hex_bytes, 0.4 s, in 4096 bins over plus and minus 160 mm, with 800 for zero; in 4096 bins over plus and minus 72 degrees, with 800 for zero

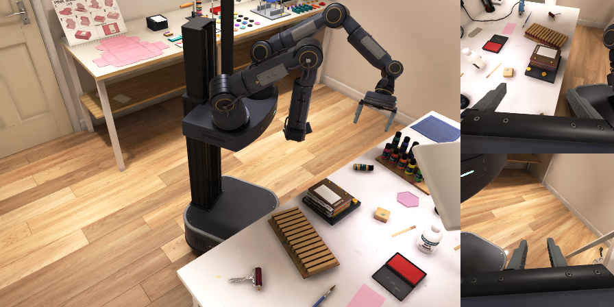R 313 963 1317, 26 55 80, 91 -41 -2, 36. L 547 813 1155, -37 69 -62, -80 10 59, 110. Base. Camera 1826, 0 64 77, 100 0 0

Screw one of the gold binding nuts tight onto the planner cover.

46288E6C092B7344C8AD2800800800800800800000800800800
